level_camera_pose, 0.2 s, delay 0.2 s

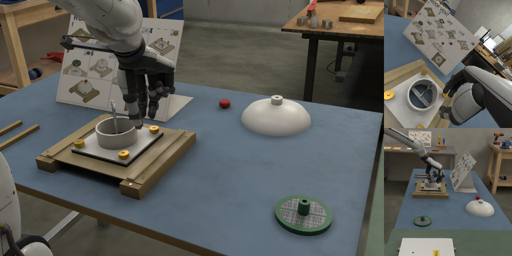R -135 410 842, 0 100 -3, 24 3 97, 37, tips 21 37 177, 34 95 178, 9 95 178, -14 57 93, -31 55 85. Base. Camera 526, -2 47 88, 100 4 0
R466603461500600497524503597037t500500500i500500500m500500500r500500500l500500500 B500500500

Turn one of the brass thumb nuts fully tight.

R468602463500600498497502600032t500505499i500499500m500497500r499501498l501500499
